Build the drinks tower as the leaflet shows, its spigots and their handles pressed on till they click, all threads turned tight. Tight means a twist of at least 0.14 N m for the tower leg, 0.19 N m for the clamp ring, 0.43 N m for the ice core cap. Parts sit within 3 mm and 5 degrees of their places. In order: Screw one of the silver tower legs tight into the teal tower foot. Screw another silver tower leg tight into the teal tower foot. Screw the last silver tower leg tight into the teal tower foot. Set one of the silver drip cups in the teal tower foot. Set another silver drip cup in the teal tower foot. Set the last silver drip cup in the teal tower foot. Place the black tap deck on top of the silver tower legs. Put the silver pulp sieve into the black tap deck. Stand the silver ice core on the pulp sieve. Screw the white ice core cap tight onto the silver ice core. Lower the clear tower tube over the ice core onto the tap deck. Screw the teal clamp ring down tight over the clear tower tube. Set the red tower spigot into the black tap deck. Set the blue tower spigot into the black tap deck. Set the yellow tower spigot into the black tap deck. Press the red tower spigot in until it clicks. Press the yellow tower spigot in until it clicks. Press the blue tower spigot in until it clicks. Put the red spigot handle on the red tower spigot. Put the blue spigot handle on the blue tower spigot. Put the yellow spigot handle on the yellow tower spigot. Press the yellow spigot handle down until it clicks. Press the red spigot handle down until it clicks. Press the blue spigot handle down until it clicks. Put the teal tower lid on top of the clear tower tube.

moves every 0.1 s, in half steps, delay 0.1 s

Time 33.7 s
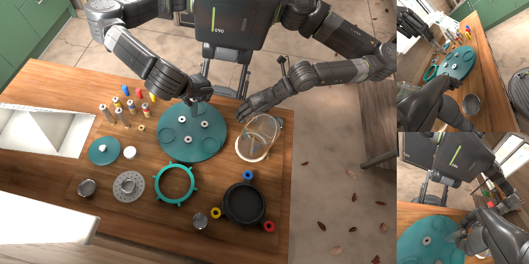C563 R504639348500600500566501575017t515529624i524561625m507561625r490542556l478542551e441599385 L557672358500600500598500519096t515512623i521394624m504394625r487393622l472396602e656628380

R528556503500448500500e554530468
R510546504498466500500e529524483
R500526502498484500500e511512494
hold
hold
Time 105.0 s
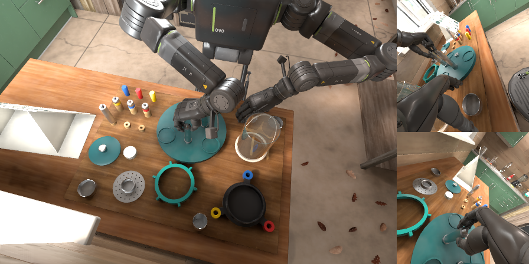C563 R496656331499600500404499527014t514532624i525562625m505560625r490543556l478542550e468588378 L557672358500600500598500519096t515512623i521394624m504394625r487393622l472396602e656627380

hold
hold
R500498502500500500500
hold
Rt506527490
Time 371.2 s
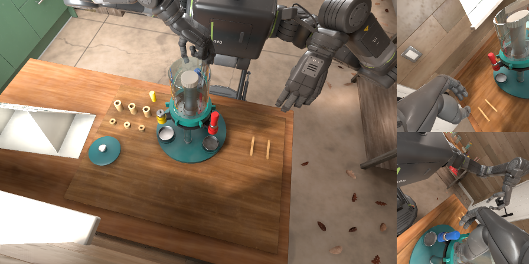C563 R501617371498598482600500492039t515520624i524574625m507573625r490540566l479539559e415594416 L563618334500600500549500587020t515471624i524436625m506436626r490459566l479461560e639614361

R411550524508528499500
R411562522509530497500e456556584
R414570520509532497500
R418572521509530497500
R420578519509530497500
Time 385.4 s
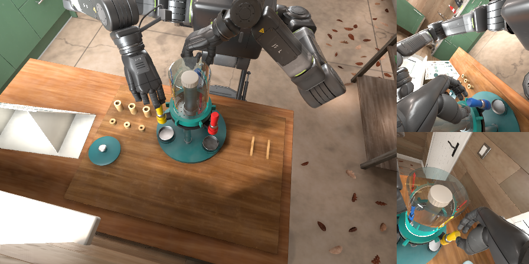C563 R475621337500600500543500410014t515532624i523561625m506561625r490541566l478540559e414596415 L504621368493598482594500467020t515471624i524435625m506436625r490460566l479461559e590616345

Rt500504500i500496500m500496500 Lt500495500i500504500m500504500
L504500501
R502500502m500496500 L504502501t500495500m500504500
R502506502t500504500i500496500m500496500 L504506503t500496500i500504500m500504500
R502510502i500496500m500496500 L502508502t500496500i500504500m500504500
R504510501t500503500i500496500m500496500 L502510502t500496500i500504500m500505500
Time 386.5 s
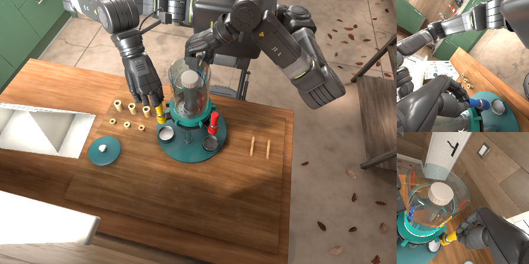C563 R474623337501600498543498410000t515541624i523551625m506551625r490541566l478540559e414598415 L504624368492598482594501467000t515460625i524446625m506449625r490460566l479461559e591618345

R501530504t502516493 L502524498i499502499r500500497l500499498
R501534504t501511496i499496498m500496498r500500497l501500497e495506503 L502528498
R501540504t501507498i500497499m501499500r500500497 L503532496
R501544504 L503536496
R501500496502500500500r500501500 L501500496500500498500
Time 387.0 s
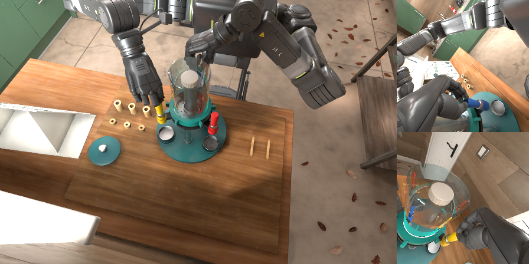C563 R475623337501600497543496410000t515541624i523550625m506549624r490541562l479540556e413597416 L504624369491598481594502467000t513460623i523443625m506449623r490460563l478460557e591619345

hold
Rr500500501
Lt501495499l501500499
Ri499498499
hold
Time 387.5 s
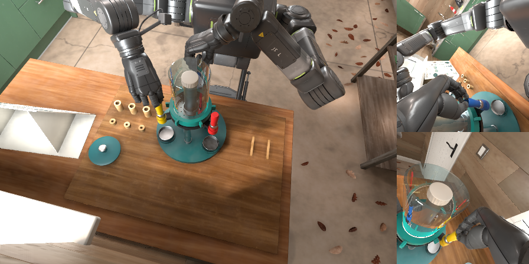C563 R474623336502600497543497410000t516541625i524550625m507549625r490541562l479540556e413598415 L504624368492598481594501467000t514459623i524443625m506448624r490460563l478460557e591619345

Rt500505497i500500499m500500499l500500501 L504502499500500498500t500497499i500502499
Rt500496500i501509501m500509501r500500502l500500502 L504500499t500500499i500501500
R502500500t500484500i502518501m501520501 L502496498t500501500i500499500m500499500
R502496500t500479501i500519501m500523501r500500502l500500502 L502494498498500498500t500503500i500499500m500498500
R502484502i500519500m499518500r500500502l500500502 L506486501500498498500t500503500i500498500m500497500
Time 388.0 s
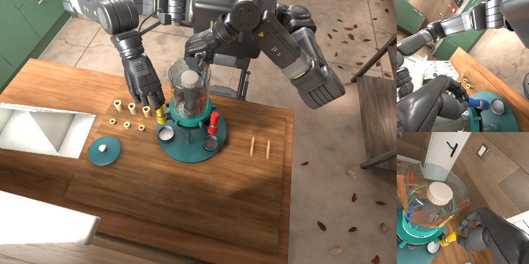C563 R474623336501600498543497410006t515536624i524557625m507558625r490541564l479539558e414598415 L504624368493598482594501467000t514459623i524442626m506448624r490460563l479460557e591618345

R500462502i499510500m499508500 L510472504500494500500t500504500i500497500m500497500
R486460500i500504500 L527466510502484500500t500507501i499493500m500491501r500500501l500500501
R464482494500502500500 L556474519504468499500t501507501i500495500m500491501r500500502l500500502
R441516488500504500500 L586488518506452499500t501506501
R426548482500506500500 L607494501508440499500r500500502
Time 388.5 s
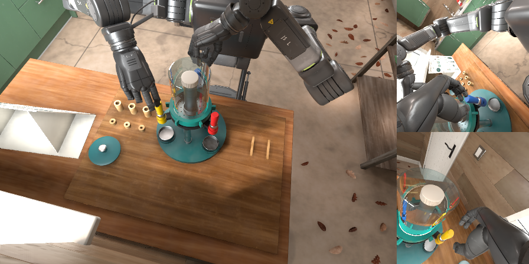C563 R470619335501600498542497409040t515519625i524574626m506575626r490541566l479539559e414597416 L511619370497598483598500481016t515468624i524435626m506438625r490460564l479460558e594613345

R420568481e476538522 L617498477510434500500t500502500l500501501
R420576481502504500500 L616498450510432500500
R422576483502504500500 L608498433510430502500t500501500
R422580483502506502500 L598496419510432502500
R422582483500506502500 L592496412510432504500
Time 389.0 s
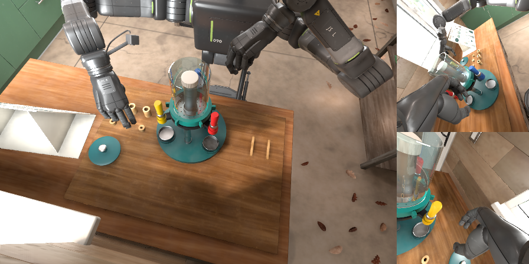C563 R450635330501600499539498408040t515519625i524574626m506575626r490541566l479539559e408606421 L538618361503600490593501536019t515470624i524435626m506436625r490460566l478461559e619612351

R424582483500506500500 L587498405510432504500
R424580483500504500500 L580498408507434505500
R422580483500504500500e493528503 L575496411505438505500
R424578481500504502500 L563496425503448505500e533500522
R428574484500506502500 L548496445504460503500e526498516
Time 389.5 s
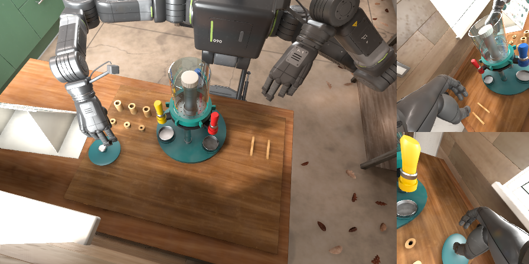C563 R433653326501600499535499406040t515519625i524574626m506575626r490541566l479539559e405615423 L556618342501600499565500576019t515470624i524435626m506436625r490460566l478461559e636615359

R435564487 L530496466502474502500
R451548492500504500500 L515498484
R469530493
hold
R498502500
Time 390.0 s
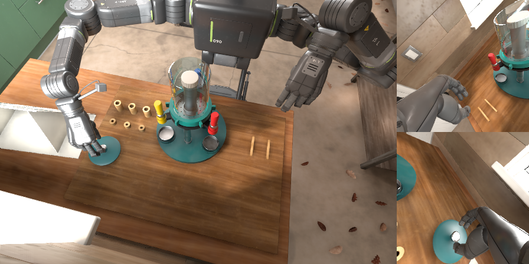C563 R419668322501600500532499405040t515519625i524574626m506575626r490541566l479539559e405620422 L563617334500600500549500587019t515470624i524435626m506436625r490460566l478461559e639614361

hold
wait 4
L500500502
hold
hold
L502498502
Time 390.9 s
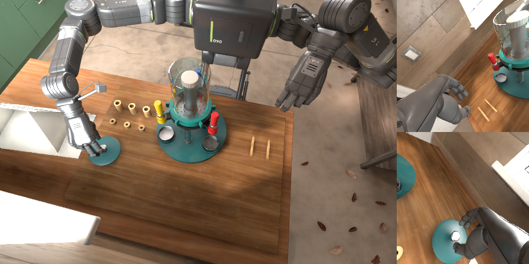C563 R419669322501600499532499405040t515519625i524574626m506575626r490541566l479539559e405620422 L563618334500600500549500587019t515470624i524435626m506436625r490460566l478461559e639614361

hold
R502500502t500505500i500497500m500497500
R500514502t500507500i500494500m500494500
R500530502t500507500
R500538502t500506500i500494500m500494500
R502536500t500506500i500494500m500494500
R502522500t499505500i500494500m500494500
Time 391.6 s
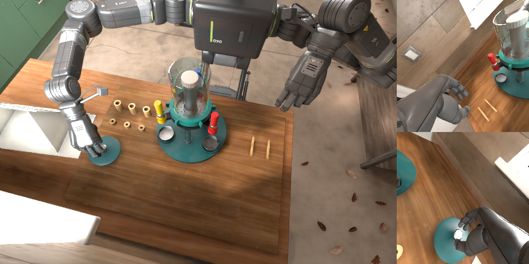C563 R418674322501600500532499405026t516527625i524568626m506569626r490541566l479539559e405622422 L563618334500600500549500587019t515470624i524435626m506436625r490460566l478461559e639614361

Rt500501500i500499500m500497500
Rt500507498i499497499m500497499
Rt501514495i499494498m500495497r500500497l500500498
Rt502519493i498491497m500492496l501500497
Rt502518494r500500497
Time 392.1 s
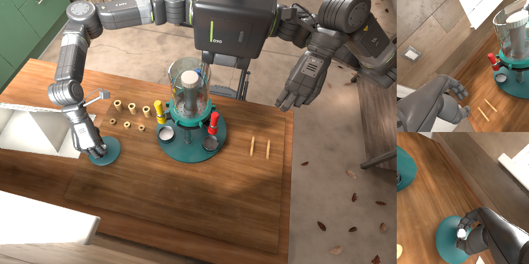C563 R418677322501600499532499405020t515530625i524564626m506565626r490541565l478539559e405623422 L563618334500600500549500587019t515470624i524435626m506436625r490460566l478461559e639614361

Ri499491497r500500497l501501498
Rr500500497l501500498
Rr500500497l500500498
R502494502
Rr500501497l500500498
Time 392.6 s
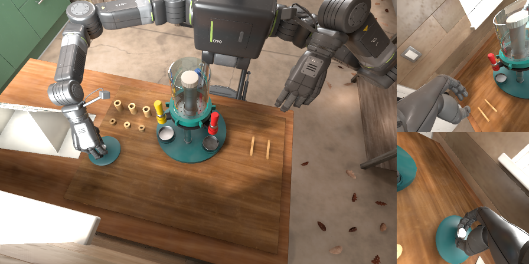C563 R418677322501600499532499405019t515530624i524564625m507564625r490541561l479540555e405623422 L563618334500600500549500587019t515470624i524435626m506436625r490460566l478461559e639614361

hold
Rl500501498
Rr499501498
hold
R502482502m499492497r499501499l500501499
R502452502
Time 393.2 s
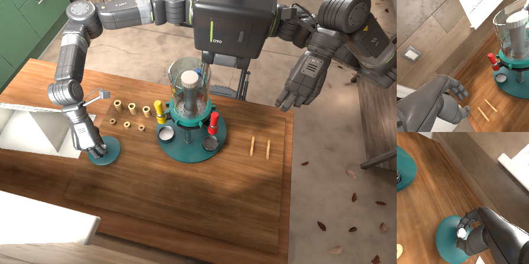C563 R418676322501600499532499405019t515530624i524564625m507564625r490542556l478541552e405623422 L563618334500600500549500587019t515470624i524435626m506436625r490460566l478461559e639614361

R502420500
R504396503e505462495
R506386503e507456493
R510378504
R513378504
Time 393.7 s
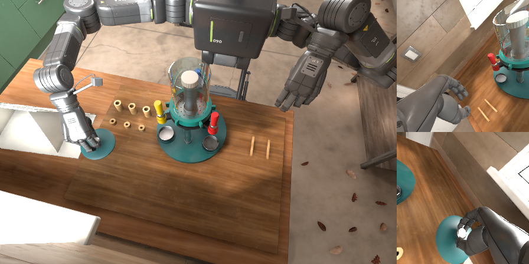C563 R419659322501600499532499405019t515530624i524564625m506564625r490542556l478542551e405617422 L563618334500600500549500587019t515470624i524435626m506436625r490460566l478461559e639614361

R517376505
R521378506e517454481
R529380507e521446483
R539382510
R552392517
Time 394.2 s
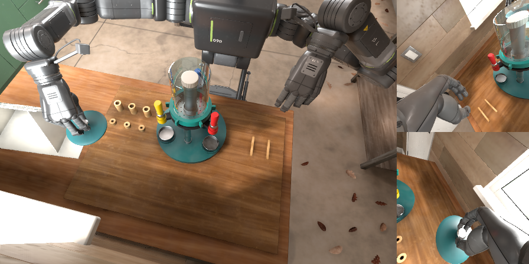C563 R423630323501600499532499405019t515530624i524564625m506564625r490542556l478542551e409606419 L562618334500600500549500587019t515470624i524435626m506436625r490460566l478461559e639614361

R568400519
R583414524
R593428525
R599432526e523456494
R601436527e527452494
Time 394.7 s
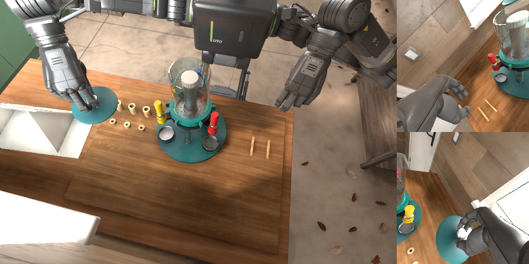C563 R439608328501600499532499405019t515530624i524564625m506564625r490542556l478542551e414596417 L563618334500600500549500587019t515470624i524435626m506436625r490460566l478461559e639614361

R603438527
R605442529
R605444529
R605446529
R609448530500500498500e543452487
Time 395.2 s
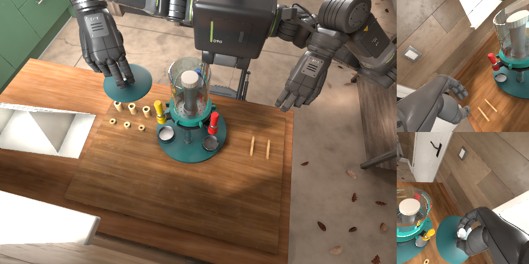C563 R464594334500600499532499405019t515530624i524564625m506564625r490542556l478542551e421586415 L563618334500600500549500587019t515470624i524435626m506436625r490460566l478461559e639614361

R611452530e547452487
R611460530e549454488
R605480529e543466487
R587508524e528480490
R562532518e509496493
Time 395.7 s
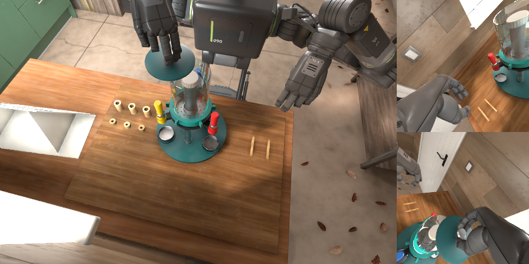C563 R490584342501600499532499405019t515530624i524564625m506564625r490542556l478542551e432575412 L563618334500600500549500587019t515470624i524435626m506436625r490460566l478461559e639614361

R531544511e494508497
R511538506
R499522504
hold
hold
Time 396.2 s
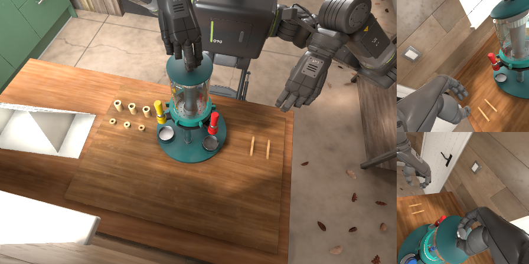C563 R498592344501600500532499405019t515530624i524564625m506564625r490542556l478542551e432575411 L563618334500600500549500587019t515470624i524435626m506436625r490460566l478461559e639615361

hold
hold
Rt503517495i498490497r500501499
R498500502
hold
R498498502
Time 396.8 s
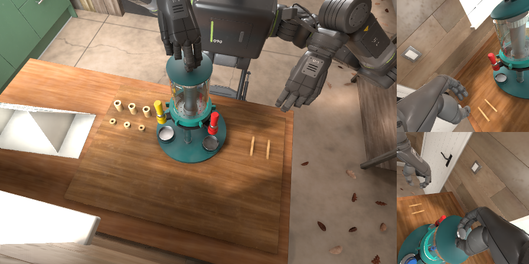C563 R498592344501600500532499405019t516530624i524564625m506564625r490543556l478542551e432575411 L563618334500600500549500587019t515470624i524435626m506436625r490460566l478461559e639614361

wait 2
R499498504
R499500504
R500504502
R500506502
R500508502
R500508502
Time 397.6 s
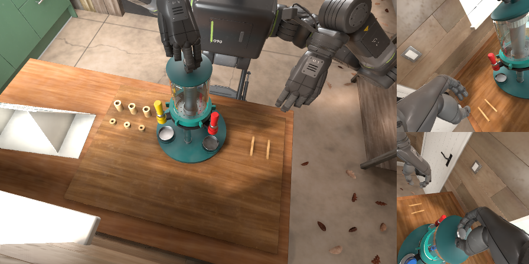C563 R498593344501600500532499405019t516530624i524564625m506564625r490543556l478542551e431576411 L563618334500600500549500587019t515470624i524435626m506436625r490460566l478461559e639614361

R500510502
R499510504
R499510504
R500506502
hold
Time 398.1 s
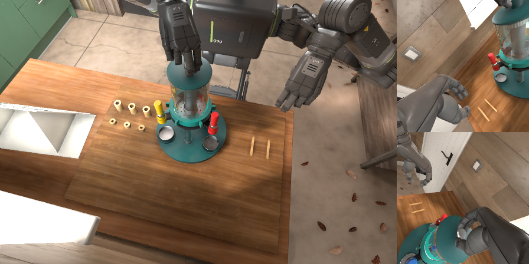C563 R498596344501600499532499405019t516530624i524564625m506564625r490543556l478542551e430577411 L563618334500600500549500587019t515470624i524435626m506436625r490460566l478461559e639614361

hold
R500498502
hold
hold
Rt501517495i498490497
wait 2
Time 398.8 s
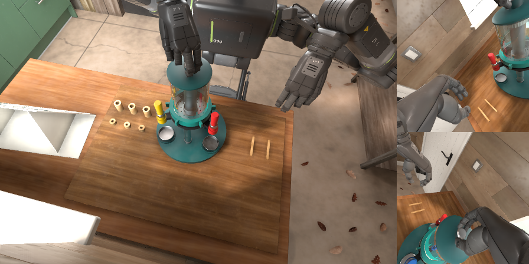C563 R498596344501600500532499405019t516530624i524564625m506564625r490543556l478542551e430577411 L563618334500600500549500587019t515470624i524435626m506436625r490460566l478461559e639615361

Rt501511497i499494498m500496498
Rt500503500i500499500m500499500
Rt500499500i500501500m500501500
Rt500499500i500501500m500501500
Rt500498500i500502500m500502500
Rt500498500i500503500m500503500
Rt500493500i500507500m500507500r500499502l500499501
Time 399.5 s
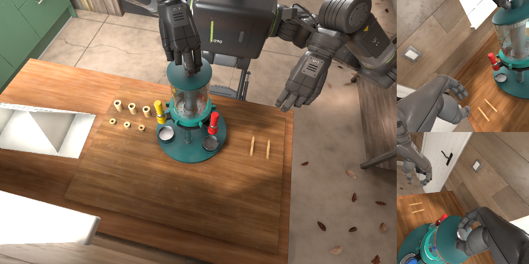C563 R498596344501600500532499405024t515527625i524566625m506566625r490543556l478542551e430577411 L563618334500600500549500587019t515470624i524435626m506436625r490460566l478461559e639614361

Rt500488500i500511500m500512500r500498506l500499504
Rt500484500i500515500m500515500r500499504l500499503
Rt500483500i500517500m500517500r500497504l501499505
Rr500499505
Rl501499504
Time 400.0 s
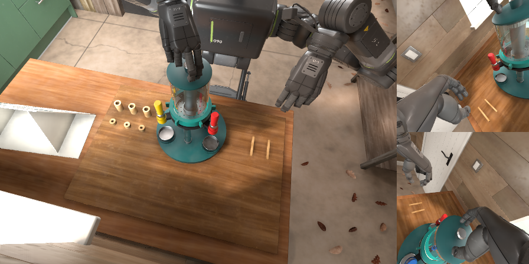C563 R498596344501600500532499405063t515508625i524586626m506586625r490540561l478540556e430577411 L563618334500600500549500587019t515470624i524435626m506436625r490460566l478461559e639614361

Rr500501503
Rr500500502
Rr500500501
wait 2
R500496502
R497486504
R495460503
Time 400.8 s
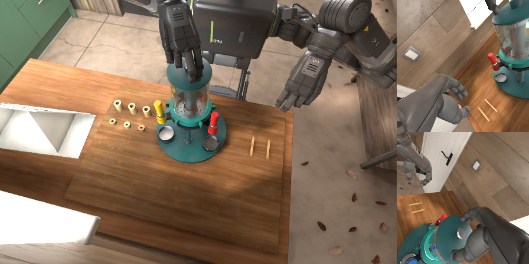C563 R498596344501600500532499405070t515504625i524589625m506590625r490540566l479539559e430577411 L563618334500600500549500587019t515470624i524435626m506436625r490460566l478461559e639614361

R487440508
R461446518
R433468527
R403500535e446528548
R392522539
